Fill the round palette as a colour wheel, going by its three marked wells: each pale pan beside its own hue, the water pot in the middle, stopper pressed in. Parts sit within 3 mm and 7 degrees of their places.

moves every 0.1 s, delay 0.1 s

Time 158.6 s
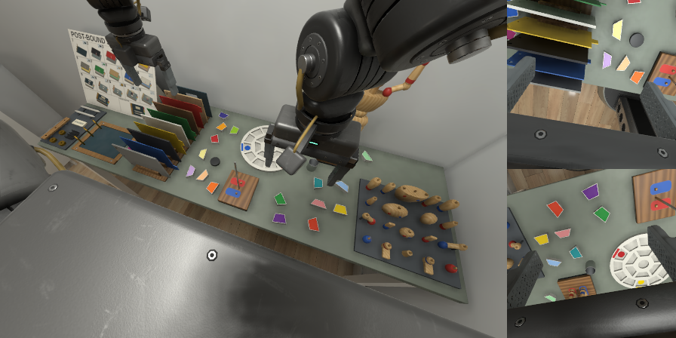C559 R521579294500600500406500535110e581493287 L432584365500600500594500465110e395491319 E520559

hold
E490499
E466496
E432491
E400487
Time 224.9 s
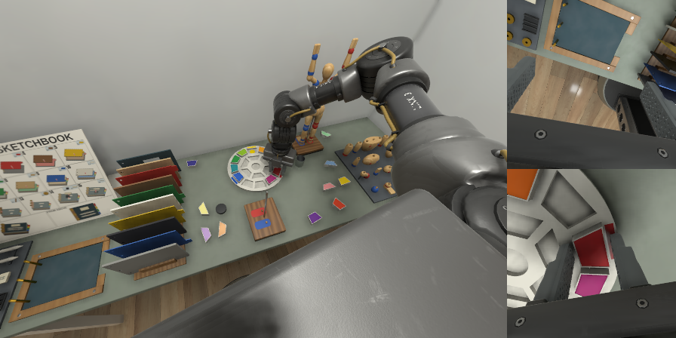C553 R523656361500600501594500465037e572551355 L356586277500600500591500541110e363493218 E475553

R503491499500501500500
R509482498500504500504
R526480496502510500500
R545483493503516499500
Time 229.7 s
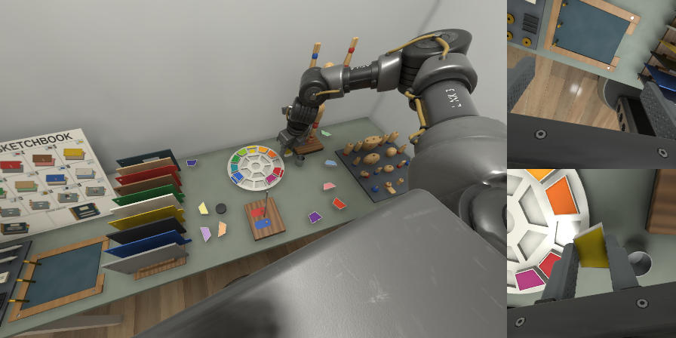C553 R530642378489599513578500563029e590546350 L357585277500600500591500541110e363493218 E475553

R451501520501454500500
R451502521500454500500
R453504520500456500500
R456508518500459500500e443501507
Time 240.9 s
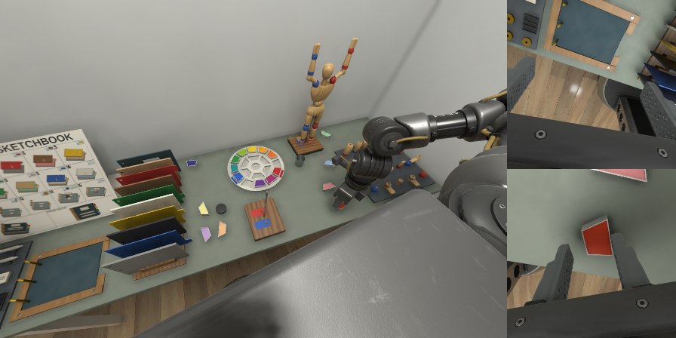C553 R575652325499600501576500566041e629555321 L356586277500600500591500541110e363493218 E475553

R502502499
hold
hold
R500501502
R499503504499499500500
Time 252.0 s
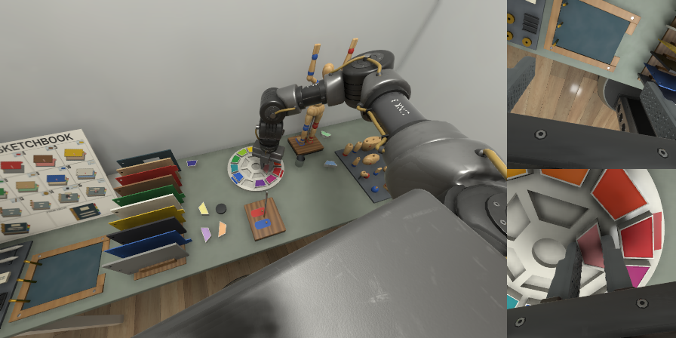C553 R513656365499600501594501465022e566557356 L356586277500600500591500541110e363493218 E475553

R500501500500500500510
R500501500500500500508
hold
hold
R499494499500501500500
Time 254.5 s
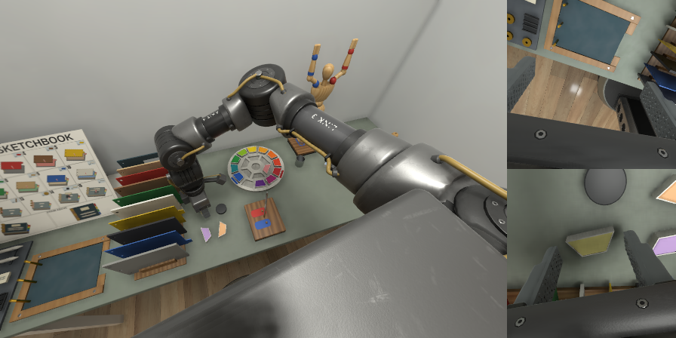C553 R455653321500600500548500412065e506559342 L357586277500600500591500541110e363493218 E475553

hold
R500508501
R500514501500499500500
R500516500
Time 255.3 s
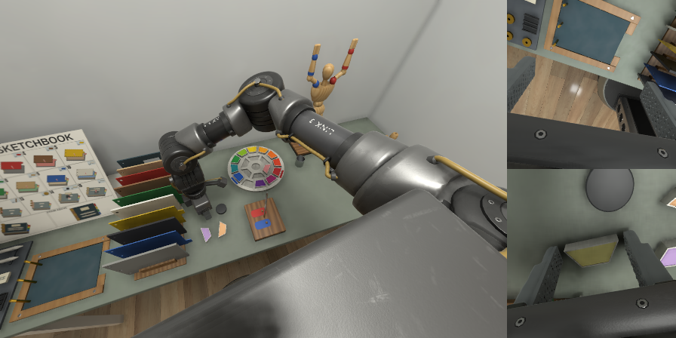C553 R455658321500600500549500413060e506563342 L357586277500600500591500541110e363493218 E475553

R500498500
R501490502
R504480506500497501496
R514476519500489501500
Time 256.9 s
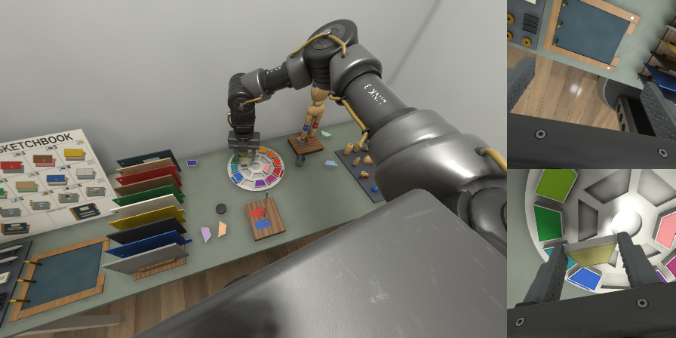C553 R493647373500600500600500496053e542545355 L356586277500600500591500541110e363493218 E475553

R515512521500488500500
R507509510501494500500e503509501
R503504504501497500500
hold
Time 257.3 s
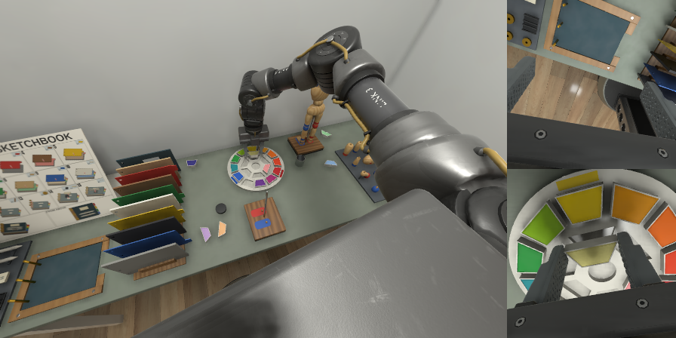C553 R499651382500600500599500515053e545548356 L356585277500600500591500541110e363493218 E475553

hold
hold
R499504499
R499509499
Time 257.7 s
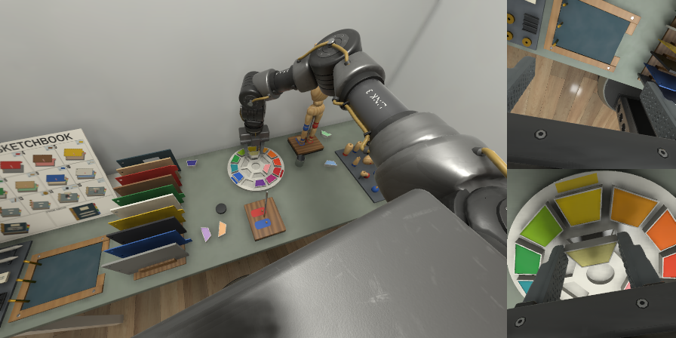C553 R500651383500600500599500516053e545549356 L356585277500600500591500541110e363493218 E475553

R500513499
R500512500
R500508500
hold
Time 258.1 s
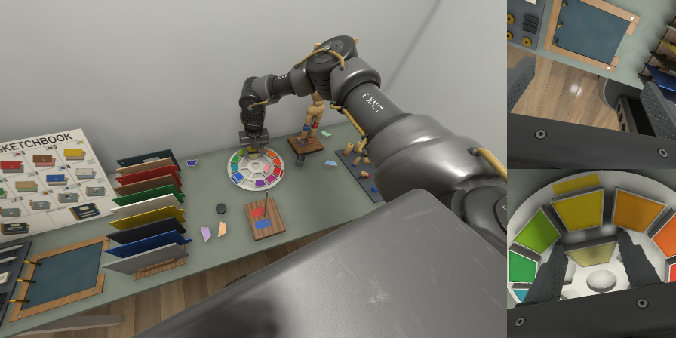C553 R499655382500600500599500516053e544551356 L356585277500600500591500541110e363493218 E475553

hold
R500500500500499500510
R500500500500500500504
hold
R500500500500500500500
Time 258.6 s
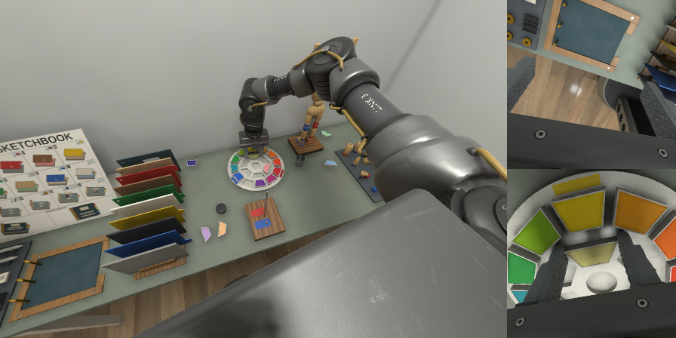C553 R499656382500600500599500517058e544552356 L356585277500600500591500541110e363493218 E475553

R501499500
R501493499
R503486498500500500477
R512481491500501500500
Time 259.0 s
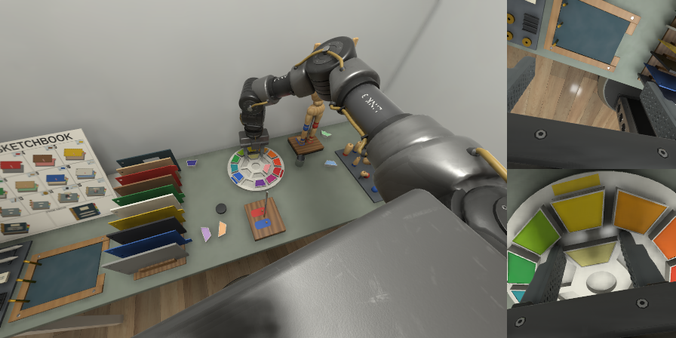C553 R500655382500600500599500517057e544552356 L357585277500600500591500541110e363493218 E475553

R525482483499503500500
R540487477498512500500
R552492474497521500500
R558496474496530500500
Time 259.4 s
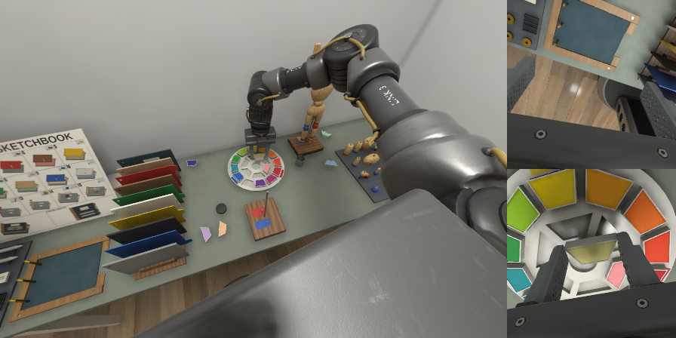C553 R508649377500600500599500511052e556546357 L357585277500600500591500541110e363493218 E475553

R560497475495535500500e566500491
R558497477494538501500e564502486
R558498478494539502500e567501481
R558498480494540503500
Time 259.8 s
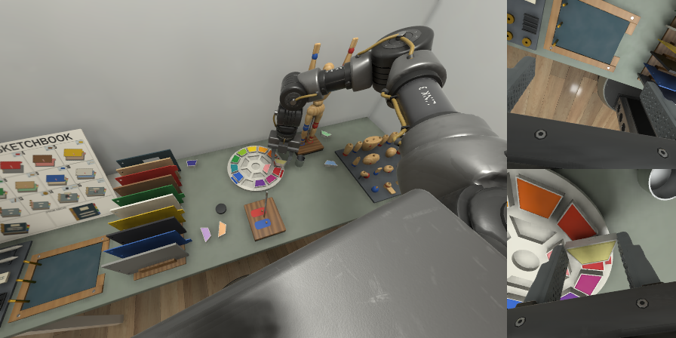C553 R529647368498600495595500469052e580546353 L356585277500600500591500541110e363493218 E475553

R558498484495541503500
R557499493495542503500
R554499506496542504500
R550500522497543505500
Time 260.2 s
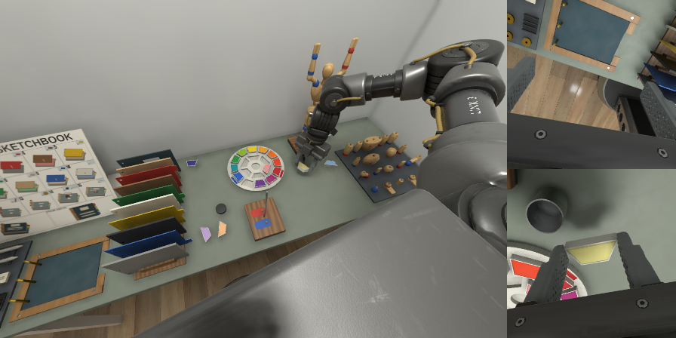C553 R549647362491599491570500429052e606548342 L356585277500600500591500541110e363493218 E475553

R544501536498542505500
R539501547499541505500
R535501553500539504500e505504496
R534501556501538504500e499503501
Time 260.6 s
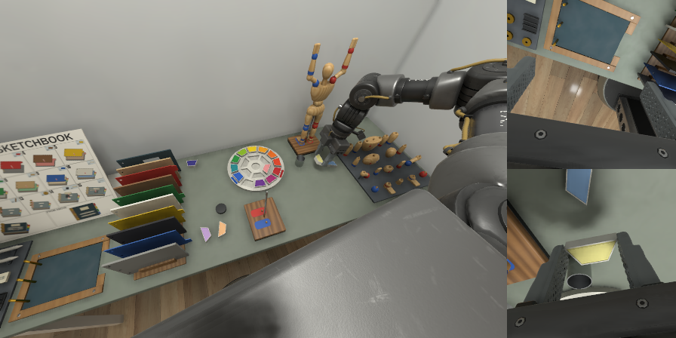C553 R569647373479598496515500401052e618551333 L356585277500600500591500541110e363493218 E475553

R533502556501537504500e494505506
R533502558502537505500e490506509
R529503559502534504500e481508514
R521504559502528503500
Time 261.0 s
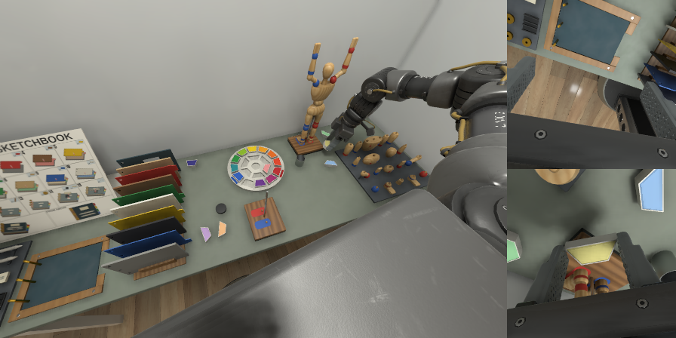C553 R582648394474596508466499406052e616553335 L356585277500600500591500541110e363493218 E475553

R509507554502519502500
R499509542502510501500
R495511527
R496509512
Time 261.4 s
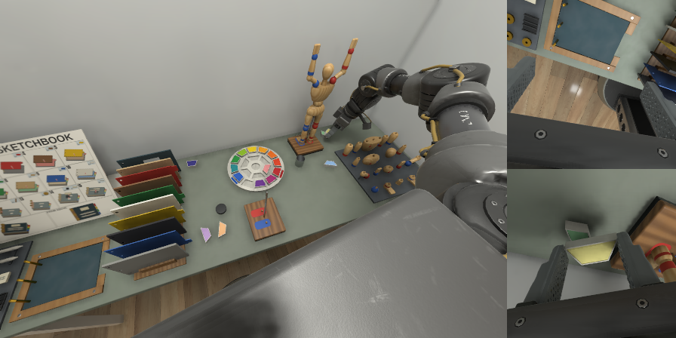C553 R587650414474595518441499419052e604558343 L356586277500600500591500541110e363493218 E475553

R498504504
hold
hold
hold
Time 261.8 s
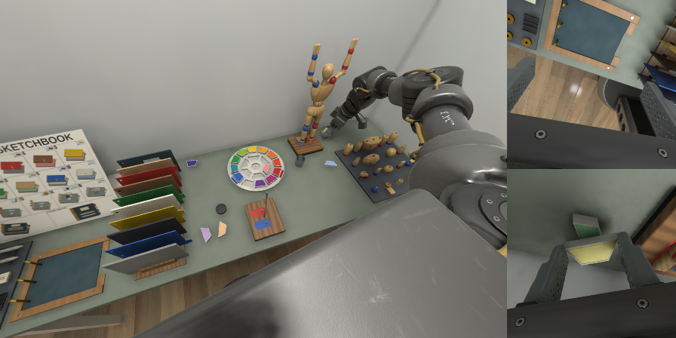C553 R587652417475595518441500420052e599561345 L356586277500600500591500541110e363493218 E475553

hold
R499500500500500500510
R500500500500500500505
hold
hold
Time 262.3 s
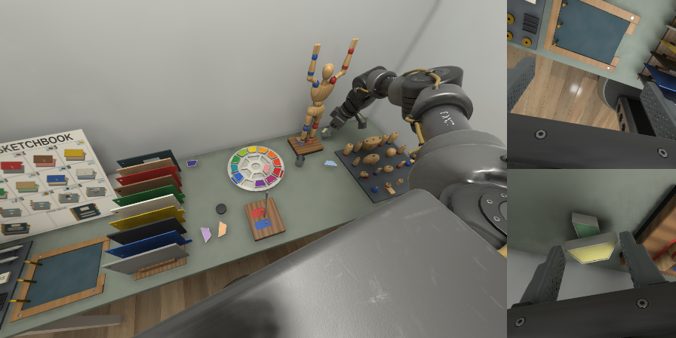C553 R586652417475595518441500420062e599561346 L356586277500600500591500541110e363493218 E475553

hold
hold
R499498499
R499489498
R498478494
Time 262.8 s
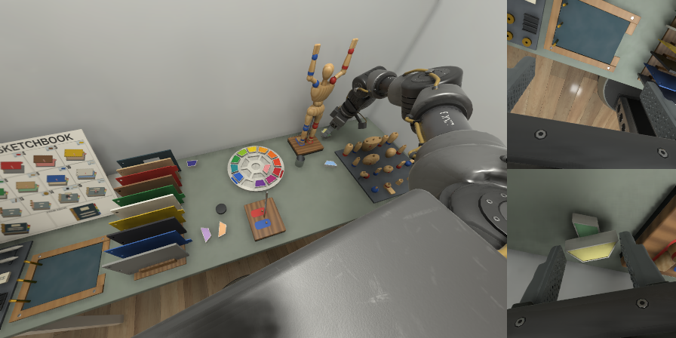C553 R586652417475595518441500419057e599561345 L356586277500600500591500541110e363493218 E475553

R494471481
R488472465
R481482453500499500500
R476494447500498500500
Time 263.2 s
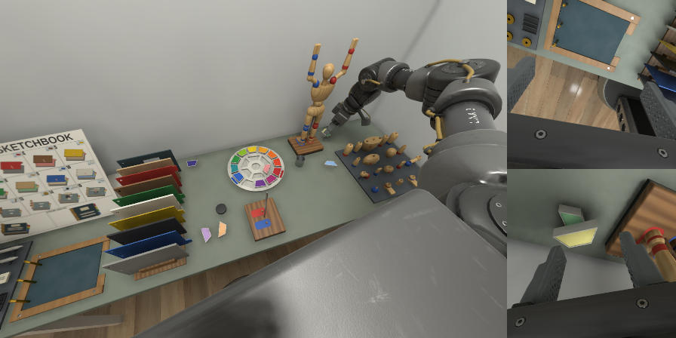C553 R584643411475595518440500420057e609554340 L357586277500600500591500541110e363493218 E475553

R472505443499497500500
R471509442
R469511439499497500500e520500481
R467512437
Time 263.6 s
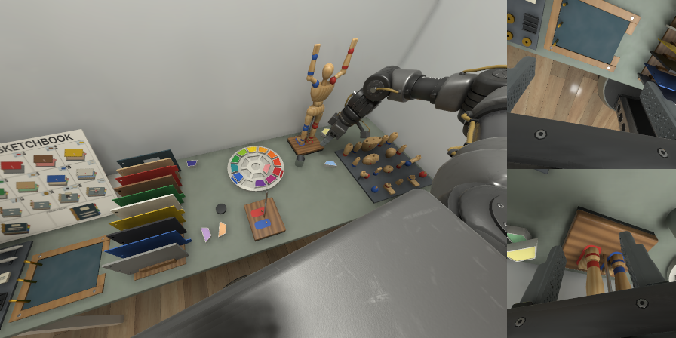C553 R574643391475595518443500418057e622554330 L356586277500600500591500541110e363493218 E475553

R463511440500497501500
R456510446499496501500
R445507466499496500500
R434503487499496500500
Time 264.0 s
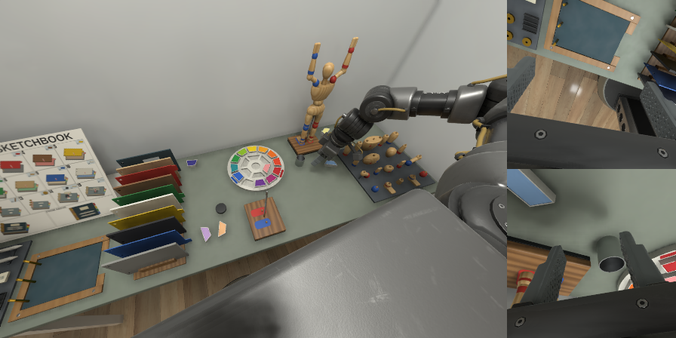C553 R560646368474595517446500416057e625554326 L356585277500600500591500541110e363493218 E475553

R427501502499496500500e445502545
R426500505499496500500e439501543
R426500506500496500500e436501539
R427500506500496500500e433500534
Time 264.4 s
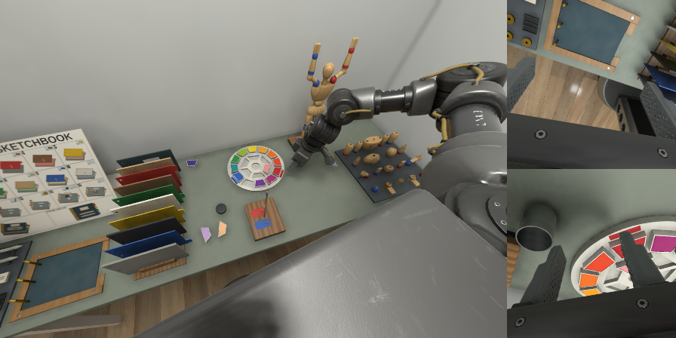C553 R534648365474595515450500413057e607556341 L357586277500600500591500541110e363493218 E475553

R428500506500496500500
R426499506500496500500
R425499506500496501500
R427500506500497501500e429501512
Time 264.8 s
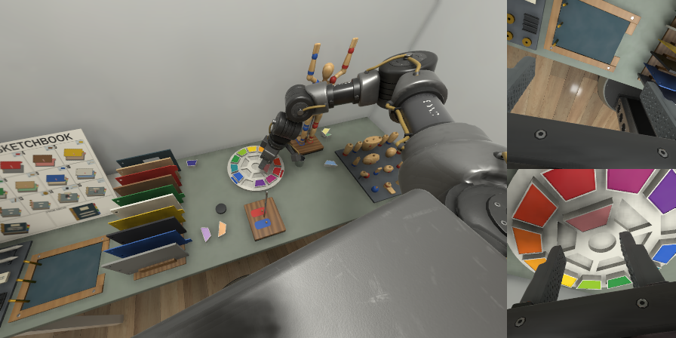C553 R506648368473595513455500411057e581556353 L356585277500600500591500541110e363493218 E475553

R427499506501497500500e428500507
R428499506501496500500e427501502
R427499506500496500500
R427500506500496500500
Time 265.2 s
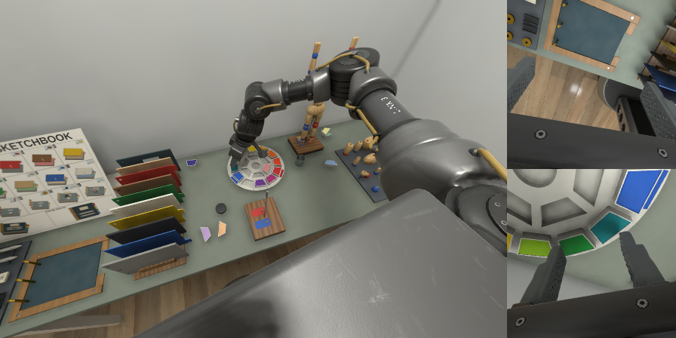C553 R479647371473595512459500409057e554556356 L357585277500600500591500541110e363493218 E475553

R427500506500497500500
R429500506501497500500
R435503504
R446506502501498501500
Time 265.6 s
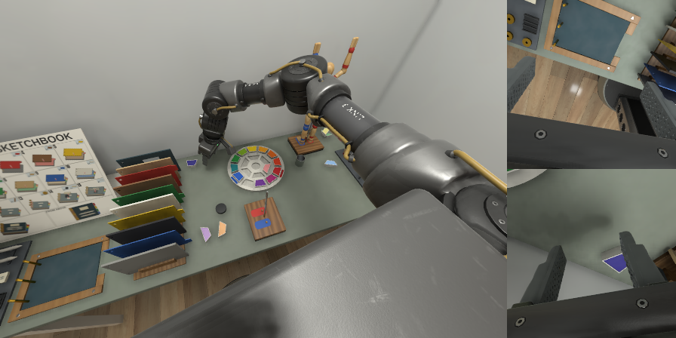C553 R454647373473596510463499407057e525559351 L357585277500600500591500541110e363493218 E475553

R463509502
R477510502
R491508502
R497504500
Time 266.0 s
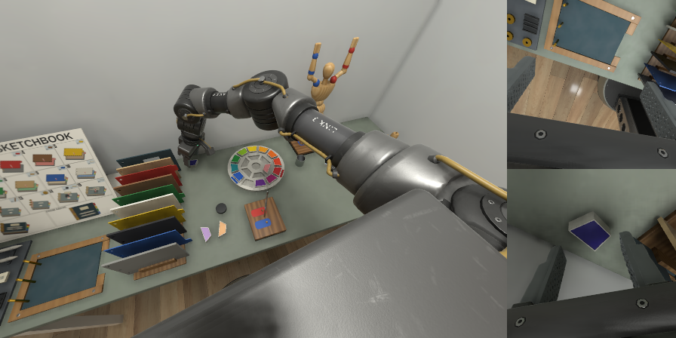C553 R435650374472595510465500406057e507563342 L357585277500600500591500541110e363493218 E475553

hold
hold
R500508501
R499515501
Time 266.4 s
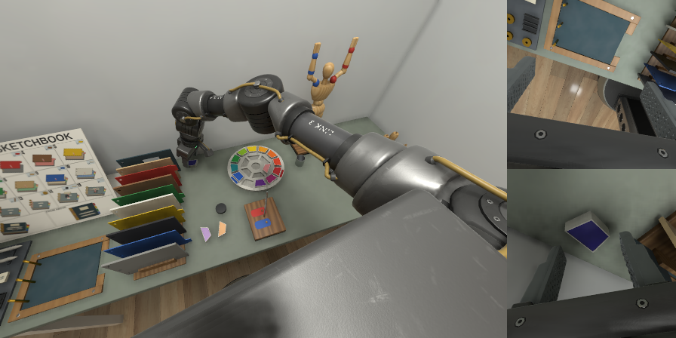C553 R434651374472595511465500406057e506564341 L356585277500600500591500541110e363493218 E475553

R499516501500500499500
R499510500500500499469
hold
hold
